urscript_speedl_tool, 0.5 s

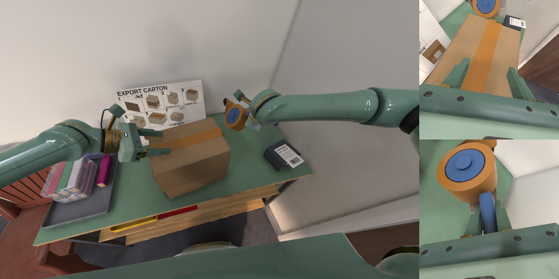R 171 359 419, 14 71 69, 41 -68 61, 22. L -150 348 280, 74 54 41, 47 1 -88, 70. Base. Head -7 50. Camera 630, 0 77 64, 100 0 0

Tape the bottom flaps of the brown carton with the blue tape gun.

speedl(in_tool([-0.087, -0.126, 0.136, -0.13, 0.01, 1.35]), a=5) # right
rq_move(255) # right
speedl(in_tool([-0.126, -0.044, -0.096, -0.15, -0.07, 0.08]), a=5) # left
rq_move(93) # left
set_base([0.000, 0.000, 0.000])
set_head([0.00, 0.00])
